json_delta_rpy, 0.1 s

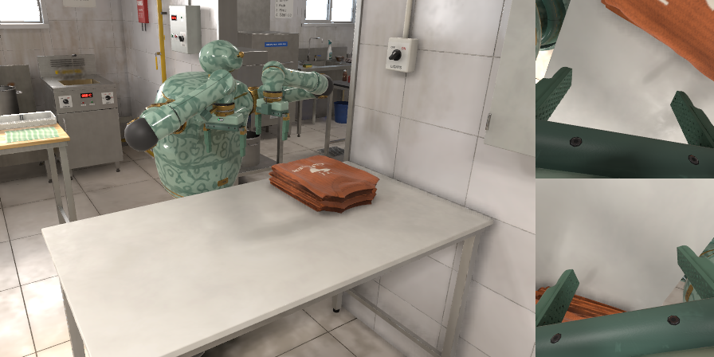R 378 -208 229, 1 3 -100, -95 -31 -2, 108. L 373 34 234, 0 -2 -100, 100 0 0, 109. Base. Camera 1315 -1181 652, -58 73 -36, 78 62 2

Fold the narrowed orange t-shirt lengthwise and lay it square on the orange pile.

{"right": {"position": {"x": 0.1, "y": -7.5, "z": 0.6}, "rotation": {"roll": -0.3, "pitch": 0.1, "yaw": 0.7}, "grip": 1.00}, "left": {"position": {"x": -0.7, "y": -4.5, "z": 0.3}, "rotation": {"roll": 0.1, "pitch": -0.1, "yaw": 0.2}, "grip": 1.00}}
